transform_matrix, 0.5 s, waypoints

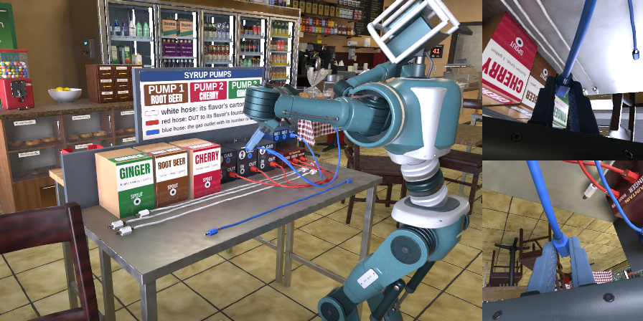R 449 -231 1026, 36 -45 -82, 78 62 1, 16. L 423 318 1026, 36 44 -82, -78 62 -1, 16. Base. Camera -480 1197 1326, 71 -65 -27, -68 -74 2
right matrix: -0.508 0.782 0.361 0.449 0.643 0.623 -0.446 -0.231 -0.573 0.005 -0.819 1.026; gripper: 0.016
left matrix: -0.505 -0.782 0.365 0.423 -0.645 0.623 0.444 0.318 -0.574 -0.012 -0.819 1.026; gripper: 0.016
base: 0.000 0.000 0.000

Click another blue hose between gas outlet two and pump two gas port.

right matrix: -0.778 0.300 0.552 0.579 0.245 0.954 -0.173 -0.212 -0.578 0.001 -0.816 1.027; gripper: 0.000
left matrix: -0.781 -0.301 0.547 0.537 -0.256 0.954 0.158 0.172 -0.570 -0.017 -0.822 1.025; gripper: 0.000
